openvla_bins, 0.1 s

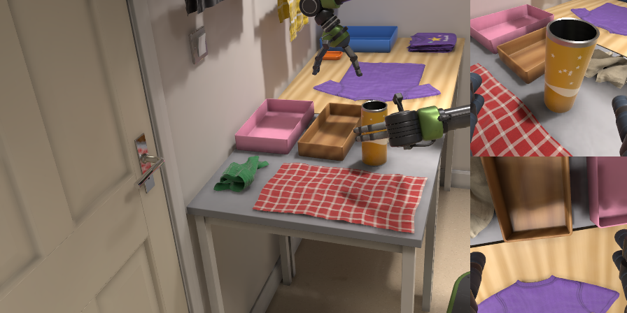R 337 -284 1889, 12 88 46, -88 -12 46, 126, tips 0 -75 146, 12 74 147, -12 74 147. L 400 -73 1533, -23 2 97, 95 -20 23, 126, tips 0 75 145, 12 -74 147, -12 -74 147. Base. Camera 849, -11 -88 -47

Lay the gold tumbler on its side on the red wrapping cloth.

128 128 128 128 128 128 255 128 128 128 128 128 128 128 128 128 131 128 130 129 129 127 255 128 128 128 128 128 128 128 128 128 128 128 128
